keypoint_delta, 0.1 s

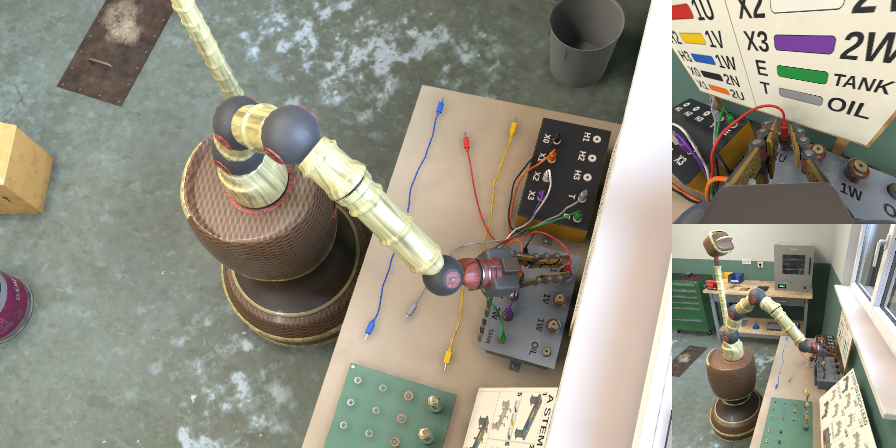R 201 1637 520, 86 48 16, 17 2 -99, 19. Camera 1788, -15 92 37, 99 17 0

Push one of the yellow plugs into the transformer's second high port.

R499499500500502499499502499
